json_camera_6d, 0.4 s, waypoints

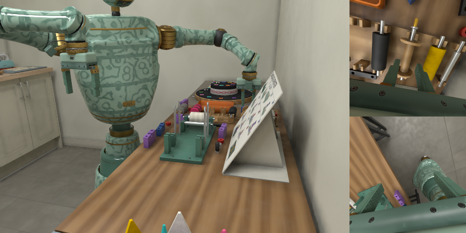R -297 -82 862, 3 95 30, -88 -12 45, 110. L 351 -62 1282, 3 95 30, 96 6 -28, 34. Base. Camera 424, -3 -95 -30
{"right": {"position": [-0.297, -0.082, 0.862], "rotation": [-0.467, 0.275, -0.840, -0.884, -0.116, 0.453], "gripper": 0.110}, "left": {"position": [0.351, -0.062, 1.282], "rotation": [0.283, -0.299, 0.911, 0.959, 0.057, -0.279], "gripper": 0.034}, "base": [0.000, 0.000, 0.000]}

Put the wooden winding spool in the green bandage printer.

{"right": {"position": [-0.298, -0.082, 0.862], "rotation": [-0.467, 0.276, -0.840, -0.884, -0.116, 0.453], "gripper": 0.110}, "left": {"position": [0.351, -0.013, 1.298], "rotation": [0.284, -0.298, 0.911, 0.958, 0.057, -0.280], "gripper": 0.034}, "base": [0.000, 0.000, 0.000]}
